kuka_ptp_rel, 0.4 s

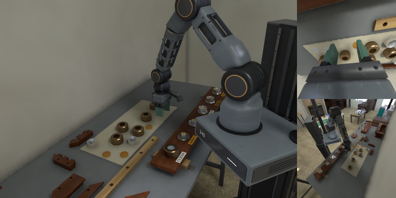R joints 67 36 121 0 23 -15, 211 -348 899, 0 0 -100, 78 63 0, 53. Torso joints 587. Base. Camera 602 584 1474, -29 -85 -45, -93 36 -6

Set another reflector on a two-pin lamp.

PTP_REL {A1 -13.38, A2 6.64, A3 -14.28, A4 -0.22, A5 7.59, A6 13.61}
